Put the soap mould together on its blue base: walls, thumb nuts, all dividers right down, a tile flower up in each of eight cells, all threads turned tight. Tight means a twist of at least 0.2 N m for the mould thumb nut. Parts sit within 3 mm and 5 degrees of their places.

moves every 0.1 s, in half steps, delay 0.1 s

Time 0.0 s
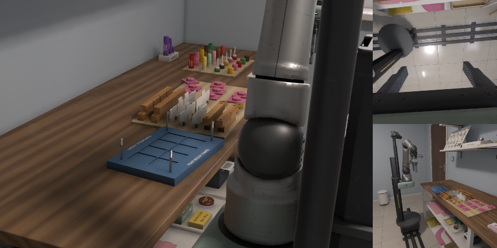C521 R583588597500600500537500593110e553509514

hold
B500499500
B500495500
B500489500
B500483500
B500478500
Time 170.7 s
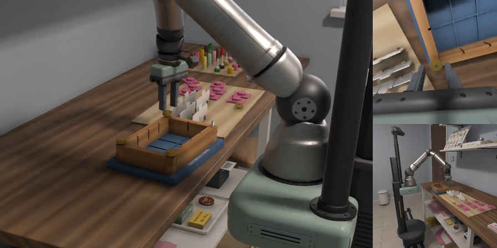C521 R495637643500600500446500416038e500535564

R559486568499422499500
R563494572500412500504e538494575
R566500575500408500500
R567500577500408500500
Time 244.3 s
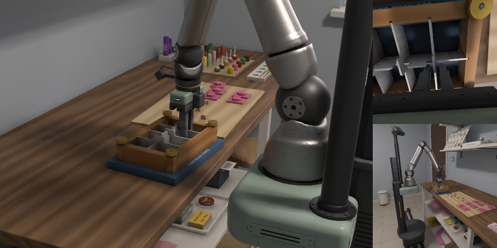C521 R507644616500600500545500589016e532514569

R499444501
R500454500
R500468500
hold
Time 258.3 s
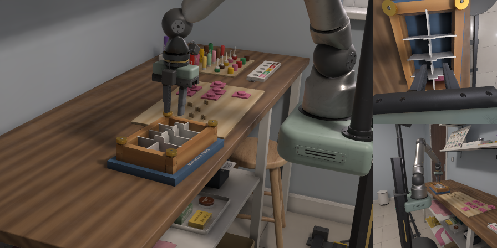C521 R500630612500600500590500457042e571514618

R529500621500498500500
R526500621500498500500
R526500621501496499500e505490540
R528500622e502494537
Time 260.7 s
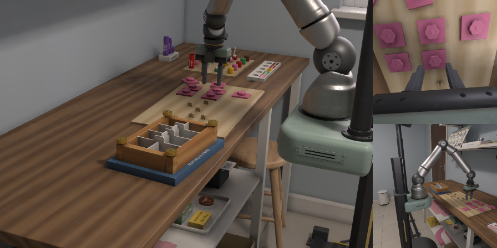C521 R528647730500600500594500465042e553525671

R500524500
R500546500500498500500
R500546500
R500532500
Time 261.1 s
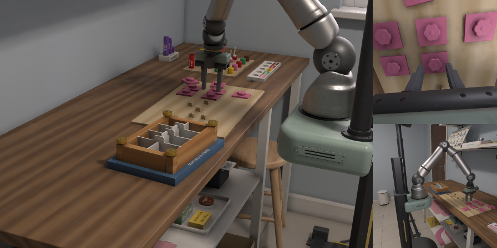C521 R528655731501600500594500466042e550529674

R499518499
R500508500
hold
hold
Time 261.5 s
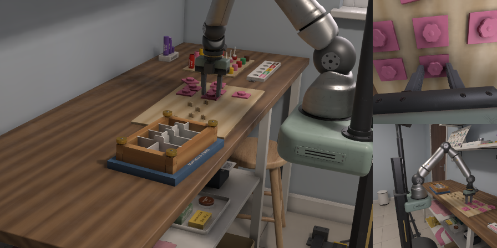C521 R528657730500600500594500466042e549530676

R500500500500500500460
R500500500500500500460
R500500500500500500470
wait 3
R500472500
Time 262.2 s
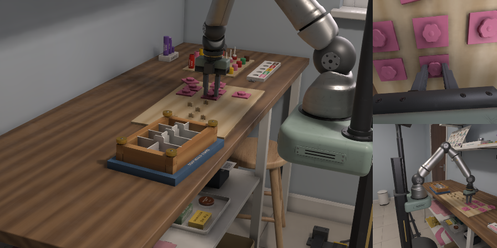C521 R528657730500600500594500466027e549530676

R500442500e518472472
R501412499e529460461
R497396494e544454456
R490402469e547456447
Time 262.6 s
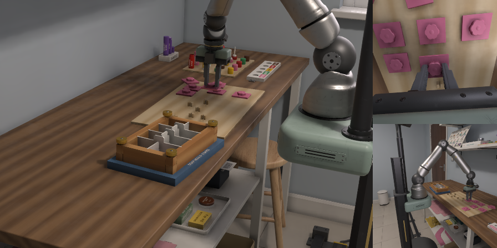C521 R528642730500600500594500466027e556521668

R479422437500502500500e544460439
R470454410
R465482393499502499500
R459496387499504499500
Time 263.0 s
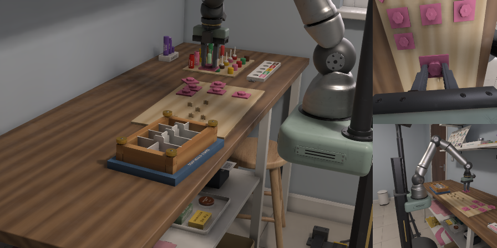C521 R522628715500600501594500465027e564514654

R459500387
R461500386499502501500
R461500386499502501500
R461500386500502500500
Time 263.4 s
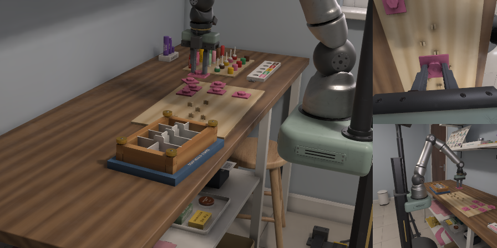C521 R513628689500600500593500463027e568512644

R461500386500504500500
R462500387
R462500387499502501500
R461500386
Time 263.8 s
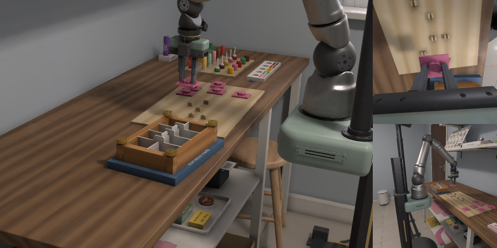C521 R505628664500600500592500461027e569512635

R461500386500502500500
R461500386500504500500e489514447
R461500386
R462500387500502500500
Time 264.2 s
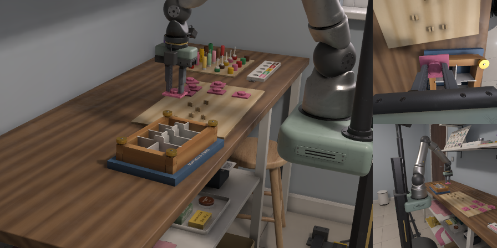C521 R496628638500600501591500458027e566515623

R462500387499504501500
R461500386
R461500386500502500500
R462502390
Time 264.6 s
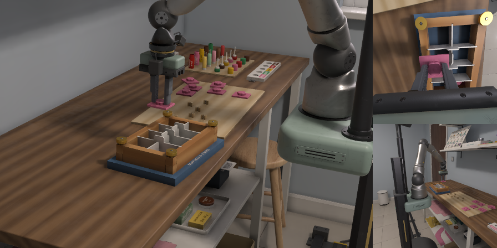C521 R487628613500600500590500457027e562521612

R465508396499502501500
R472522421
R483536450
R492538477
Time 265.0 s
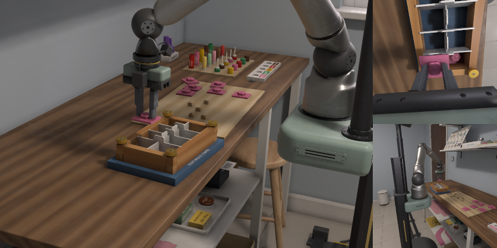C521 R480631592500600500589500455027e557528603

R497532494
R500518503
hold
hold
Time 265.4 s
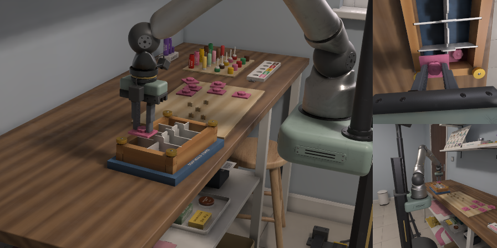C521 R480637591499600500589501455027e556530602

hold
R500506500500502497500
R500510500
R499514501
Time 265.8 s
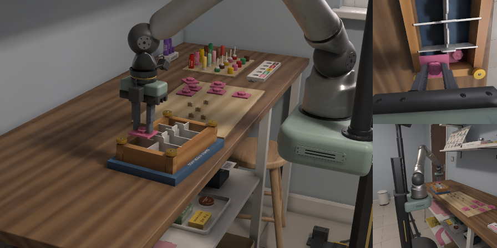C521 R480638591501600500589499455027e555531602

R500514500
R500516500
R500516500
R500516500
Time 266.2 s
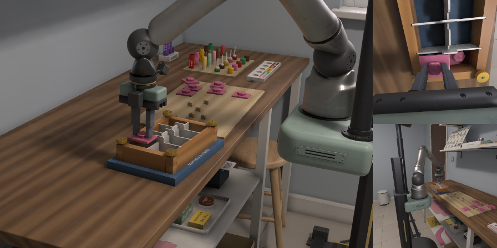C521 R480641591501600500589499455027e554533602

R500516500
R500522500
R500528500
R500530500
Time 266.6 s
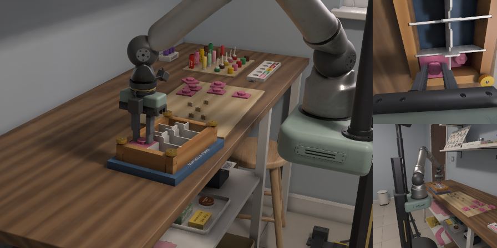C521 R480646591501600500589499455027e552535601

R500530500
R501530501
R500526500
R500518500
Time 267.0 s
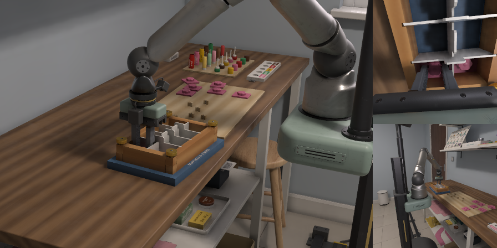C521 R480653591501600500589499455027e549538600

R500512500
R500508500
R500504500
R500502500
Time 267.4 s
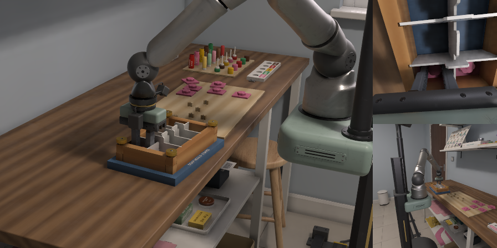C521 R480655591500600500589500455027e549539599

hold
hold
R500502500500500500510
R500502500500500500503
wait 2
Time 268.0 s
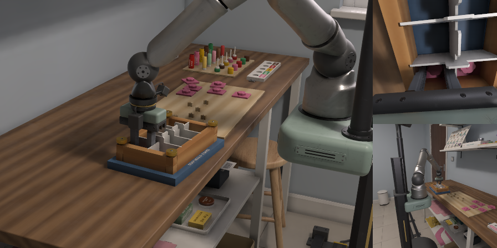C521 R480655591500600500589500455030e549539599

hold
hold
hold
R500472500
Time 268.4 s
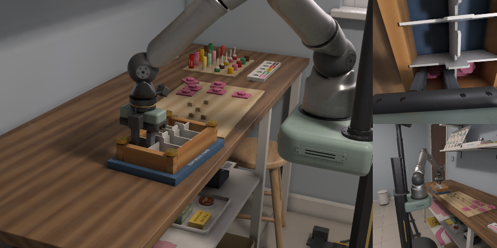C521 R480655591500600500589500455030e549539599

R500440500
R500410503
R501396513
R508416553
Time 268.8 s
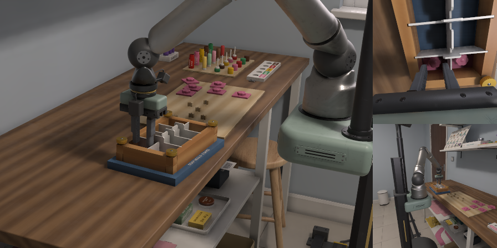C521 R480640592500600500589500455030e556530603

R519450592500498500500
R521478615500496500500e517466547
R521492621500496500512
R521500621
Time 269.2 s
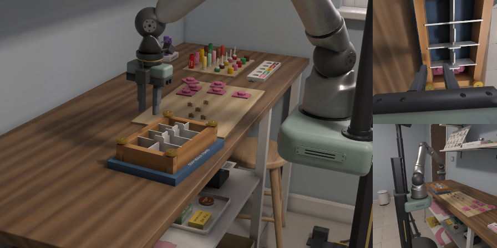C521 R484630612500600500590500456033e560522614

R522500622501498499500
R522500622501496499500
R522500622
R521500621500498500500
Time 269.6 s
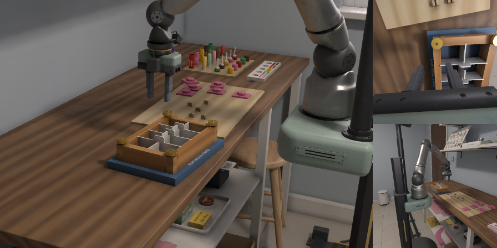C521 R488630640500600500591500458042e560518626

R521500621
R521502621500498500500
R521500621500496500500
R521500621
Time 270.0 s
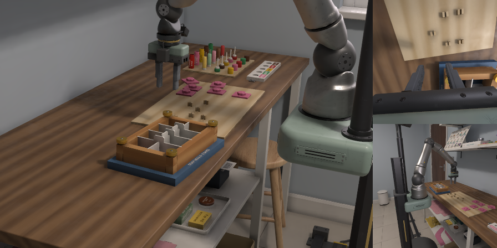C521 R493630667500600499592500460042e558517637

R521500621501498499500
R522500622
R524500621500498500500
R521500621501496501500
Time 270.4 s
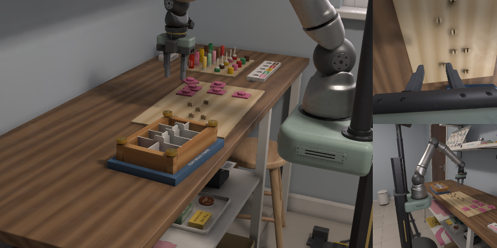C521 R498630694501600500592499462042e555519649

R521500621
R521500621500498500500
R522504619500498500500
R521518612500498500500
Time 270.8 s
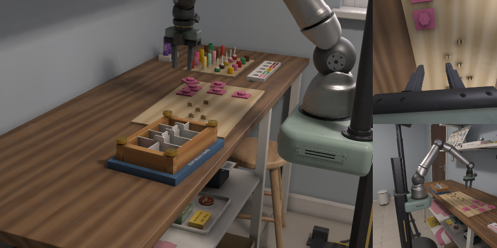C521 R503630721500600500593500464042e551524663

R517536599500498500500
R510556560
R504568518e471534519
R499558499e476524506
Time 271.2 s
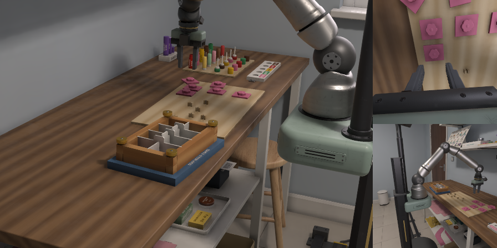C521 R506640738500600499594499465042e545533674

R499538499
R501518499
hold
R500500500
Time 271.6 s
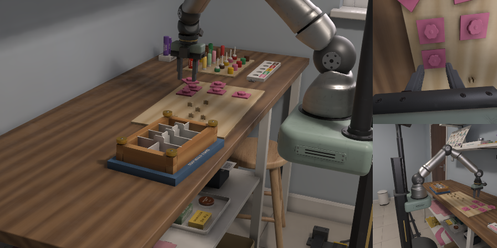C521 R506647738500600499594500465042e543535675

hold
R500504500
R500524500
R499544501
R499546501
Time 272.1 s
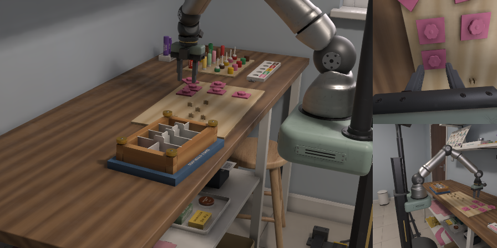C521 R506651738500600499594499465042e541538677

R499534501503500500500
R500518500
R499508499500500500500
hold
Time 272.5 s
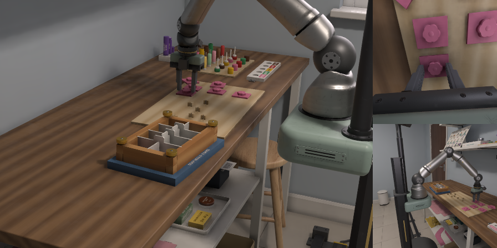C521 R506657738500600501594500465042e539540678

hold
R501498499500500500460
R501500499500500500460
R500500500500500500467
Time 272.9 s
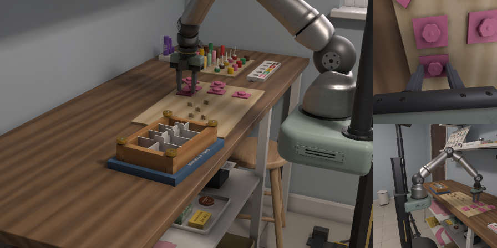C521 R506657738500600500594500465028e540540678

hold
hold
hold
R500472500
R500440500
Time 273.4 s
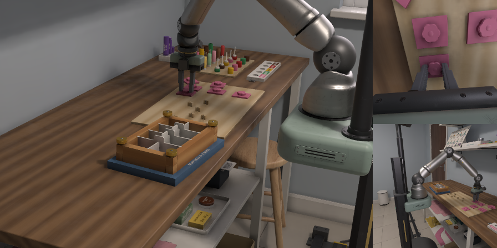C521 R506657738501600500594500465027e540539677

R500410497
R499394487
R498404452
R498426416500502500500
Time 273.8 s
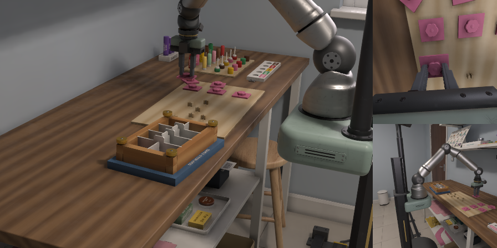C521 R506636736500600501594500465027e548528669

R494456392
R495478381499502499500
R495494378499502499500
R496498377500504500500
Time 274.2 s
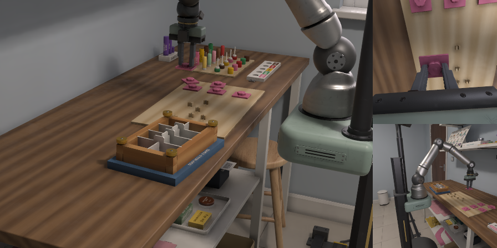C521 R505628711500600500593500463027e556518653

R496500377
R493500377500502500500
R495502375499502499500
R495500375497504500500
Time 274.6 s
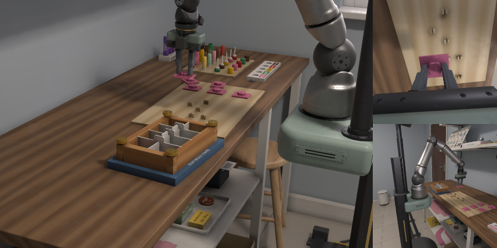C521 R504628684500600501592500461027e564513642

R495500378
R496500377500502500500
R495500375500502500500
R496500377500502500500
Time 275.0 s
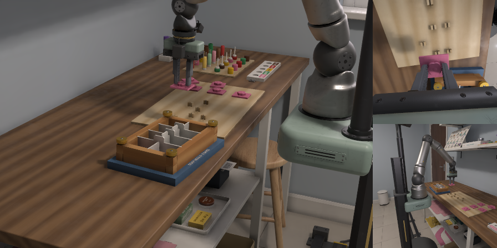C521 R503628656500600501591500459027e570511633

R495500378500502500500e514504454
R495500378499504499500
R496500377
R495500378499502501500
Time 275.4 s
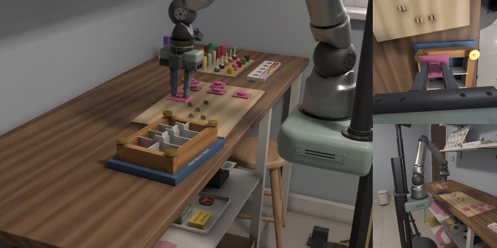C521 R502628629501600501590499457027e572513623

R495504378499502501500
R495508384500502500500
R497522407500502500500
R499534435
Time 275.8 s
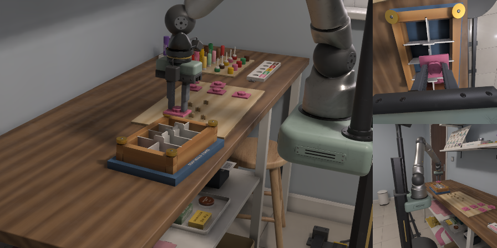C521 R501629602500600501590500456027e571516612

R498538466
R499532490
R499518501
hold
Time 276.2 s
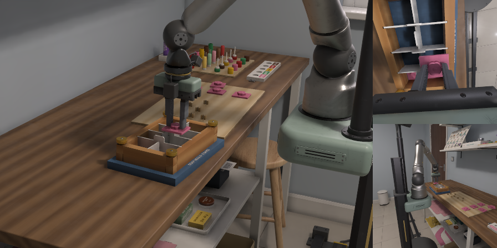C521 R500637596500600500589500455027e568519608

hold
R500506500500502500500
R499512501
R499514501
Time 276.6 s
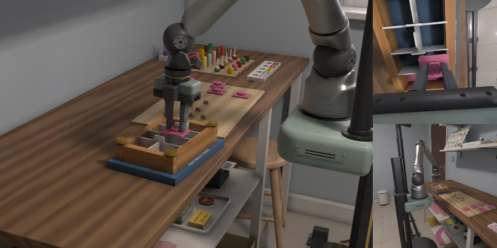C521 R500638596500600500589500455027e567520608

R500514500
R500514500
R500516500
R500516500
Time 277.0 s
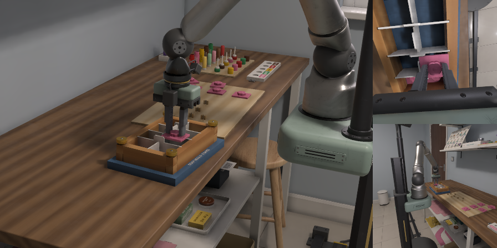C521 R500641596500600500589500455027e566521607

R500516500
R500522500
R500528500
R500530500
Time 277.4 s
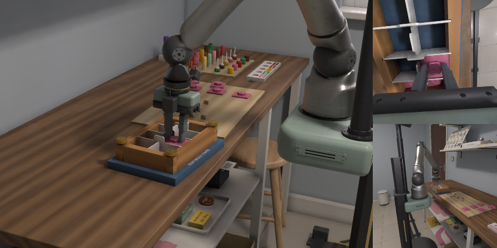C521 R500646596500600500589500455027e563524606

R501532501
R500528500
R500524500
R500518500
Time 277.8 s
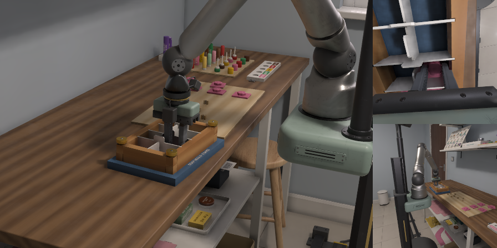C521 R500653596500600500589500455027e560527604

R500512500
R500508500
R501506499
hold
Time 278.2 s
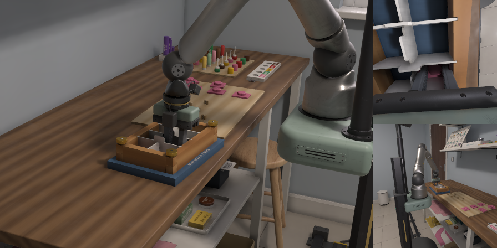C521 R500655596500600500589500454027e559527604

hold
R501504499500500500510
R501504499500500500503
hold
hold
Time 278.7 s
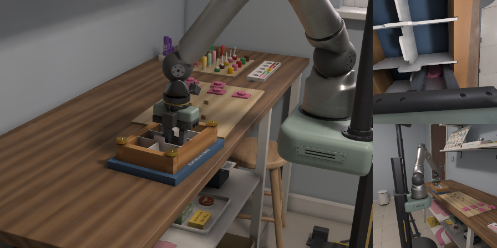C521 R500655596500600500589500454030e559528603

hold
hold
hold
hold
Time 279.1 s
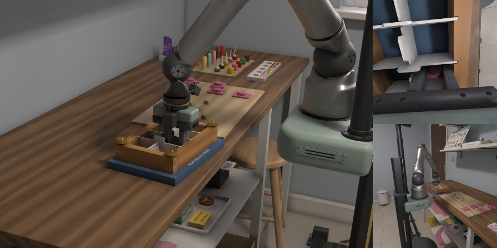C521 R500655596500600500589500454030e558528603

hold
R501474501
R500444500
R501414499
R501400504
